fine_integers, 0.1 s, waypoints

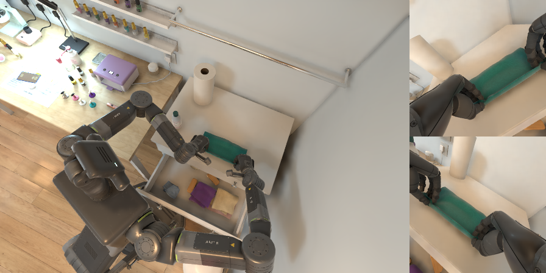R 527 -232 342, -4 26 -96, 85 51 11, 1, tips 16 39 123, 21 57 125, 5 54 124, -12 59 121, -28 55 110. L 475 -63 342, 13 -10 -99, -96 -26 -10, 2, tips 16 -38 124, 21 -55 126, 4 -53 125, -12 -58 121, -28 -52 109. Base. Camera 148 -302 1397, 33 25 -91, 69 -73 5
52674,-23247,34227,-14453,-25858,-3188,131,1635,3926,12343,2078,5678,12508,454,5437,12361,-1228,5897,12060,-2769,5543,10958,47461,-6259,34233,-24801,19064,-2655,169,1620,-3762,12429,2145,-5520,12601,389,-5340,12489,-1228,-5818,12061,-2798,-5178,10903,0,0,0

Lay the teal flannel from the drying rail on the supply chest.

52212,-23445,34155,-14375,-25926,-3203,2168,1451,2866,12440,2070,6460,12552,363,6489,12537,-1230,6445,12159,-2821,6575,10945,46889,-6513,34073,-24696,19038,-2720,1670,1488,-3060,12442,2073,-6303,12504,394,-6273,12525,-1230,-6194,12163,-2712,-6393,10947,-29,26,0
